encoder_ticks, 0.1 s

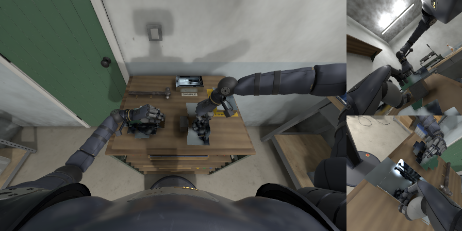R joints 102 44 -125 110 -80 47 147, 445 -171 95, 1 -33 -94, 1 94 -33, 0, tips 17 36 124, 25 49 122, 8 51 123, -10 43 56, -22 42 51. L joints 15 31 -26 86 131 -70 -95, 443 73 99, 0 -85 -52, 0 52 -85, 24, tips 15 -27 124, 24 -67 125, 7 -67 125, -10 -40 66, -21 -39 59. Torso joints 796. Base. Head 0 56. Camera 121 3 616, 56 0 -83, 0 -100 0
3208,2548,628,3295,1133,2579,3726,0,17,36,124,25,49,122,8,51,123,-10,43,56,-22,42,51,2221,2399,1748,3024,3535,1250,973,24,15,-27,124,24,-67,125,7,-67,125,-10,-40,66,-21,-39,59,796,0,0,2048,2049,2685

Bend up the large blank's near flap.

3173,2640,679,3302,1224,2546,3590,0,21,75,102,20,38,118,5,41,118,-10,43,55,-22,42,51,2220,2400,1749,3026,3535,1251,973,24,15,-27,124,24,-66,125,7,-67,125,-10,-40,66,-22,-39,59,796,0,0,2048,2050,2684
